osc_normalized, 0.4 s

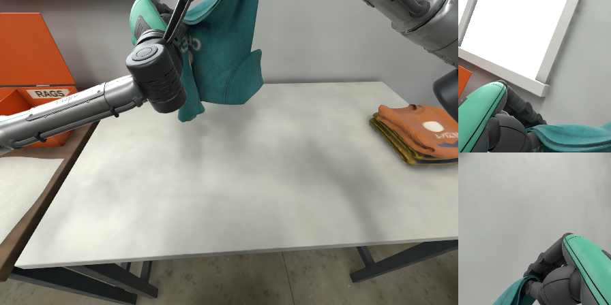R 635 -81 488, 90 -29 -33, 31 -11 94, 0, tips 16 39 125, 22 53 126, 4 49 126, -13 47 121, -27 49 110. L 630 62 308, 89 -37 -27, -46 -76 -45, 0, tips 16 -36 125, 23 -49 125, 4 -50 126, -13 -47 122, -28 -49 109. Base. Head -4 36. Camera 175 -6 423, 67 -6 -74, -7 -100 1

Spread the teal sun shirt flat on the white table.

[0.034, 0.099, -0.006, -0.026, -0.068, -0.158, 1.00, 0.000, 0.000, 0.000, 0.000, 0.000, 0.000, 0.000, 0.000, 0.000, 0.000, 0.000, 0.000, 0.000, 0.000, 0.000, -0.011, -0.084, -0.177, -0.237, 0.027, 0.125, 1.00, 0.000, 0.000, 0.000, 0.000, 0.000, 0.000, 0.002, 0.007, 0.001, 0.000, 0.000, 0.000, 0.000, 0.000, 0.000, 0.000, 0.000, 0.000, 0.000, 0.000]
